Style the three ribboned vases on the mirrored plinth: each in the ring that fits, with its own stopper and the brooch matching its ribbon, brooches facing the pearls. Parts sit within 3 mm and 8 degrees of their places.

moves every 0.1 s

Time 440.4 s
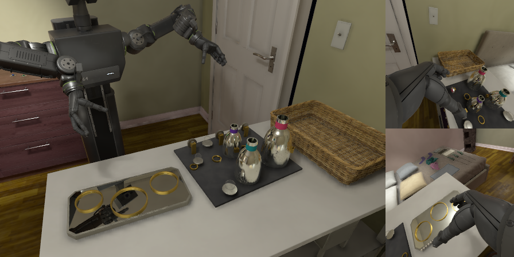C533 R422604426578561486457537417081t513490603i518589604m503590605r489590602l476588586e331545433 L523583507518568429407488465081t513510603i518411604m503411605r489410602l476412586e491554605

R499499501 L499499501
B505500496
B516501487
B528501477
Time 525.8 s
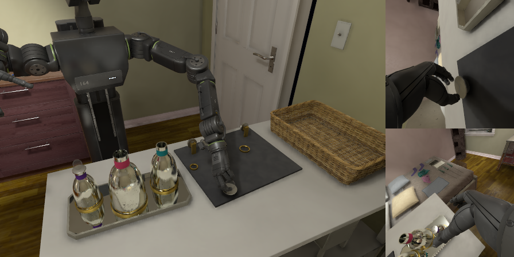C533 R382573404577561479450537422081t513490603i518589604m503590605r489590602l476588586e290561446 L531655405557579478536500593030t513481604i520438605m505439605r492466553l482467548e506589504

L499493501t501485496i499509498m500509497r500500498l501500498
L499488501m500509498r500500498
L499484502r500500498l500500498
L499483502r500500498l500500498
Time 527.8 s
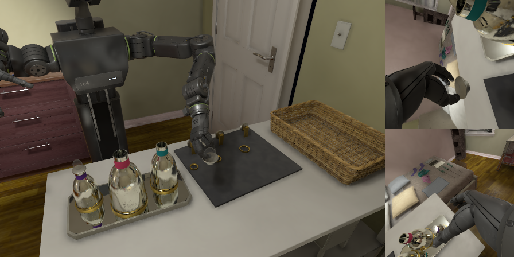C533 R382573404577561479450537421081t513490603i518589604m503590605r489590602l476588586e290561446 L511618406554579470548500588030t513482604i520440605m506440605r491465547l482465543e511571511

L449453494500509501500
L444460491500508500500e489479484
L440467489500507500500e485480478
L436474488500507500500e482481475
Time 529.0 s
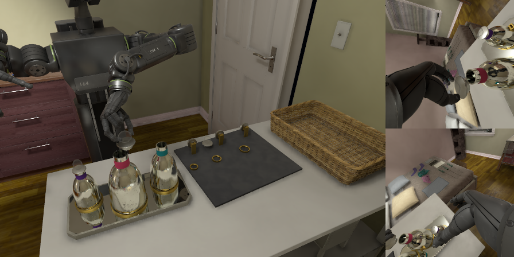C533 R382573404577561479450537422081t513490603i518589604m503590605r489590602l476588586e290561446 L451597394547579461565499576030t513482605i520440605m506440605r492464547l482465543e492556489

L480501498e489501490
L490505500499501501500e494502494
L496509501
L499508502
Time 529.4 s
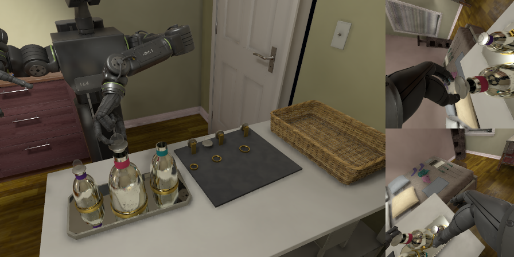C533 R382573404577561479450537422081t513490603i518589604m503590605r489590602l476588586e290561446 L447599394546579460565500576030t513482605i520440605m506440605r492464547l482465543e489556487

hold
hold
hold
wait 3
L502499502
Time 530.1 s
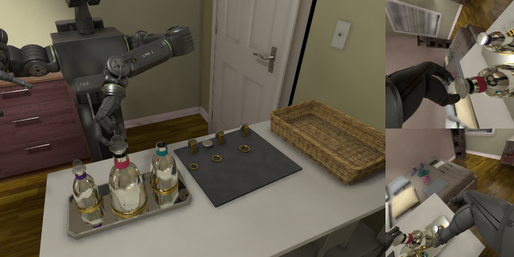C533 R382573404577561479450537422081t513490603i518589604m503590605r489590602l476588586e290561446 L447600394546579460565500576030t513482605i520440605m506440605r492464547l482465543e489557487

hold
hold
hold
L500502501501500500500
L501505500503500500500
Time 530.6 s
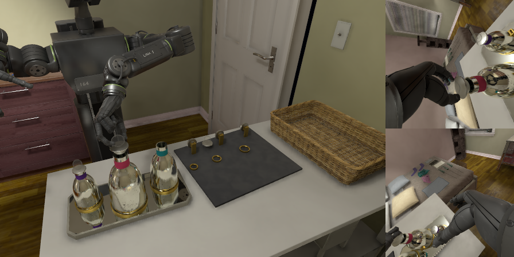C533 R382573404577561479450537422081t513490603i518589604m503590605r489590602l476588586e290561446 L448600394546579460566500576030t513482605i520440605m506440605r492464547l482465543e490557487

L500510499
L500512500
L500512500
L500510501
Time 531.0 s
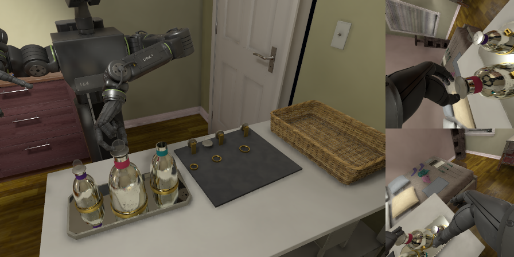C533 R382573404577561479450537422081t513490603i518589604m503590605r489590602l476588586e290561446 L448604393546580462566498576030t513482605i520440605m506440605r492464547l482465543e489559486

L500506501
hold
hold
hold
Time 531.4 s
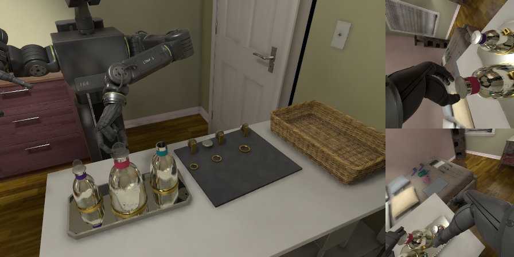C533 R382573404577561479450537422081t513490603i518589604m503590605r489590602l476588586e290561446 L448606393546580462566498576030t513482605i520440605m506440605r492464547l482465543e489560485

L500500501499500499500t500488497i499505499m500506498
Lt500496500i500502500m500502500
Lt500501500i500499500m500499500
L501499502t500501500
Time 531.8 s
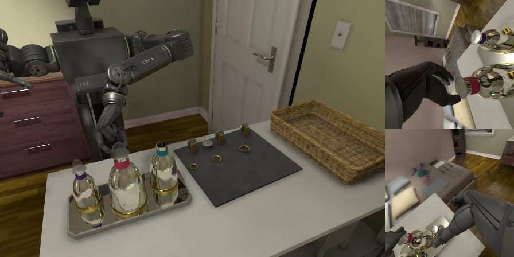C533 R382573404577561479450537422081t513490603i518589604m503590605r489590602l476588586e290561446 L448606393547579461565498576033t513484605i521439605m506439605r492464547l482465543e489560485

Lt500501500i500498500m500498500
L500498502t500502500i500497500m500497500
L497494504t500505500i500494500m500494500r500501501l500501501
L494488507t500510500i500489500m500490500r500500503
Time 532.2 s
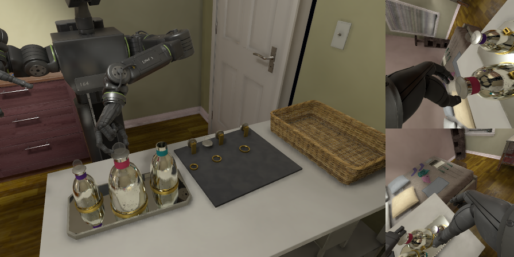C533 R382573404577561479450537422081t513490603i518589604m503590605r489590602l476588586e290561446 L447605393547579461566498576041t513488605i521434605m506434605r492465548l482465543e489560485

L493484510500499501500t500514500i500486500m500486500r500501504l500502504
L494481514t499514500i499486500m500485500r500501502l500501503
L499478522r500502503l501501505
L506475532501498500500r500501503e513481519
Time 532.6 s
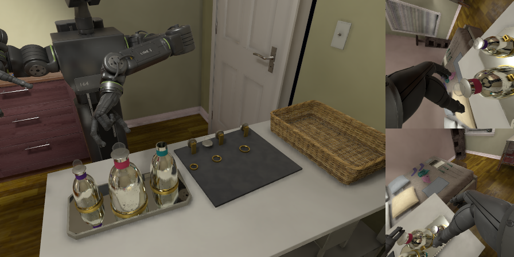C533 R382573404577561479450537422081t513490603i518589604m503590605r489590602l476588586e290561446 L446598399547580462565499576072t512503605i520418605m506418605r492466552l482467548e490556487

L516478542501496500500r500501503l501500503e522482529
L526485550500495500500e529487538
L535498551500494500500r500500502l500500501e533497542
L542510549500493501500e534507544
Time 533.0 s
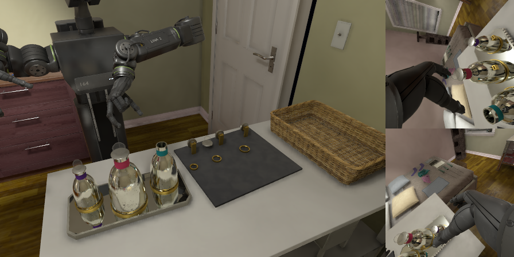C533 R382573404577561480450537421081t513490603i518589604m503590605r489590602l476588586e290561446 L454594414549580464560499580073t512504605i520418605m506418605r492467555l482467550e499551499

L545520544501492501500e531513542
L546528541501490501500e528517541
L545532538501489501500
L544535537501488500500
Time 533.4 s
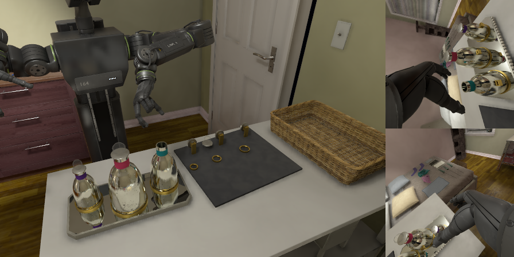C533 R382573404577561480450537421081t513490603i518589604m503590605r489590602l476588586e290561446 L470604428551580470551500586073t512504605i520418605m506418605r492466555l482467550e510557514

L543536537501487500500
L542537537501486500500
L540538537500485501500
L539539538500484501500e510522536
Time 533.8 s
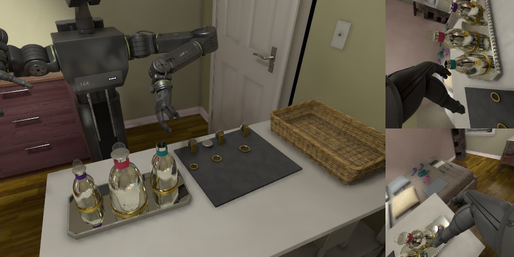C533 R382573404577561480450537421081t513490603i518589604m503590605r489590602l476588586e290561446 L485617441555581479536500593073t512504605i520418605m506418605r492466555l482467550e516566527

L537538539500484501500
L536538540500483501500
L534538541501482501500
L533538541501481501500
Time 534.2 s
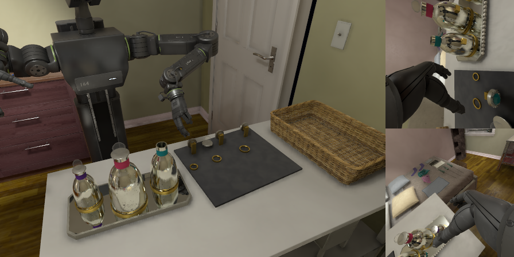C533 R382573404577561479450537421081t513490603i518589604m503590605r489590602l476588586e290562446 L497630454557582491516500599073t512504605i520418605m506418605r492466555l482467550e518573540

L530536540500482501500
L527534538500484500500
L521529533500487500500
L517523526500490500500
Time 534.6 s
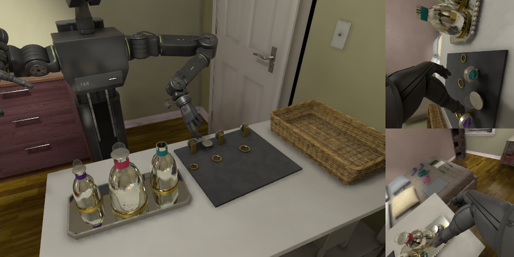C533 R382573404577561479450537421081t513490603i518589604m503590605r489590602l476588586e290562446 L507641467557582501498500600073t512504605i520418605m506418605r492466555l482467550e518579551

L512517517500493500500
L508512510e500499504
L505507505e500497500
Le500498499
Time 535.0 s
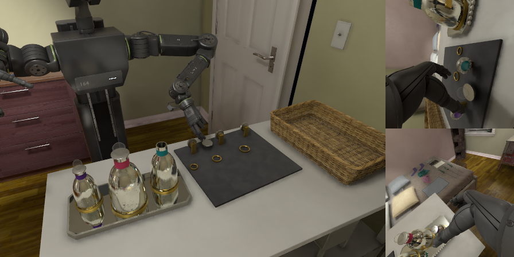C533 R382573404577561479450537422081t513490603i518589604m503590605r489590602l476588586e290561446 L510646470557582503493500600073t512504605i520418605m506418605r492466555l482467550e517580553

hold
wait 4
L499499500
L498499499
hold
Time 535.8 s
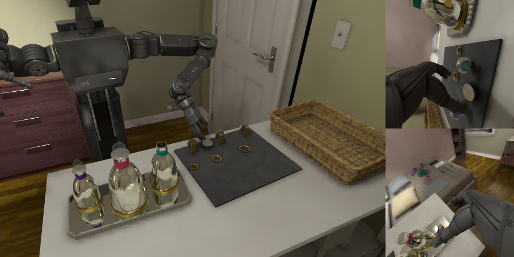C533 R382573404577561479450537422081t513490603i518589604m503590605r489590602l476588586e290561446 L509646470557582503493500600073t512504605i520418605m506418605r492466555l482467550e517580553

hold
hold
L504505502500499501500t500499500i500502500m500503500
L508512503t500493500i500508500m500508500
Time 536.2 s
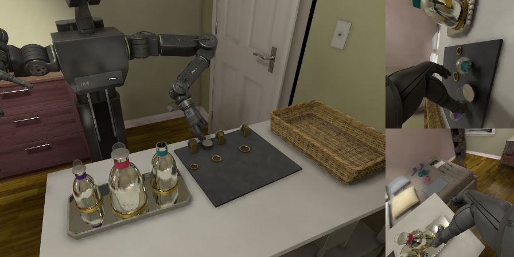C533 R382573404577561479450537421081t513490603i518589604m503590605r489590602l476588586e290561446 L510647470556583504493500600071t512503605i520419606m506419605r492466555l482467550e517580553

L513518503t500490500i500511500m500512500
L514521503t500491500i500511500m500512500
L513519502t500492499i500504500m500505500
L509514502t500499500i500504500m500504500
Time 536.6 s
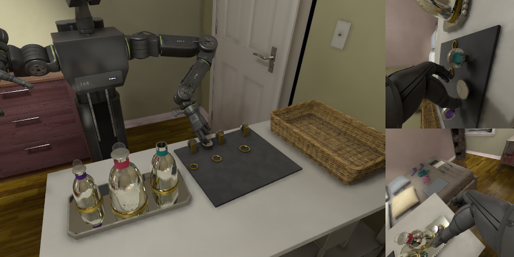C533 R382573404577561479450537422081t513490603i518589604m503590605r489590602l476588586e290561446 L515653471556583504493500600048t512491605i520430606m506431605r492466555l482467550e517582553

L505508502t500498500
Lt500499500i500501500
Lt500493499i500502499m499503499r500500499l500500499
Lt500498500i500501500m499500500r500499500l501500500
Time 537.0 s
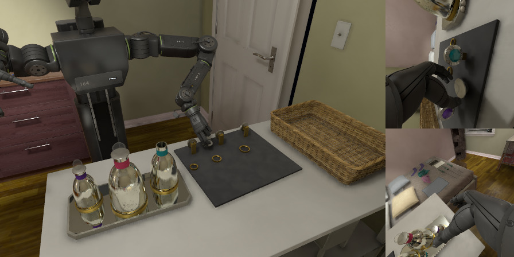C533 R382573404577561479450537421081t513490603i518589604m503590605r489590602l476588586e290561446 L515655471556583504493500600042t512488604i520433605m505434605r492466555l482467550e517582553

L500499500t500497500i500503500m500502500r500499500l501500500
Lt500501500i501500500m500499500r500500501
Lt500495500i500505500m500505500
Lt500490500i500510500m500510500
Lt500488500i500512500m500512500
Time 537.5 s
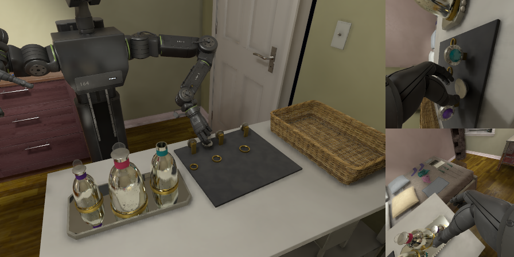C533 R382573404577561479450537422081t513490603i518589604m503590605r489590602l476588586e290561446 L515655471556583504493500600028t512482605i520441605m505441605r492466556l483467550e517582553

Lt500497500i500501500m500501500r500500499
Lt501492498i499502499m500502499r500500498l500500499
Lt501486496i499504498m500504497r500500497l500500498
L500498501t501486496i499507498m500507497l500500498
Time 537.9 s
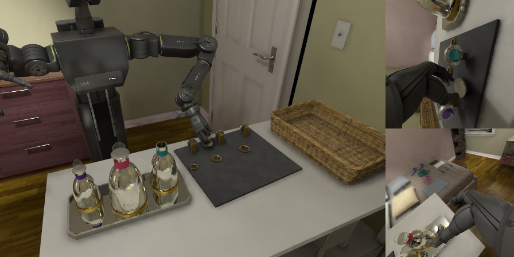C533 R382573404577561479450537422081t513490603i518589604m503590605r489590602l476588586e290561446 L515655471556583504493500600025t513479604i520441605m505441605r492466553l483467548e517582553

L500494501t501486496i499509498m500509497r500500498l500500498
L500488501r500500498l500500498
L499483501m500508498r500500498
L499482501r500500498l500500498
